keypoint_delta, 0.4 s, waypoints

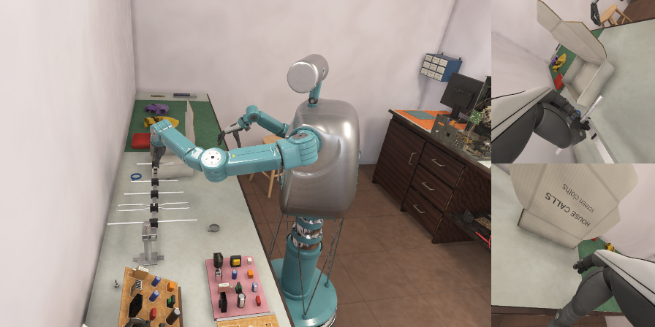R -13 784 1663, 0 100 0, -96 0 27, 96, tips 15 -12 123, 21 106 124, 4 106 125. L -317 718 1293, -22 98 -4, 19 0 -98, 19, tips 16 -29 124, 20 -62 125, 4 -63 126. Base. Camera 886, 4 47 88, 100 -9 0

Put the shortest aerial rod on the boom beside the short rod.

R500500500500500499500501499 L498506500497500514503500486t502480494i500513495m500507497 B500500500
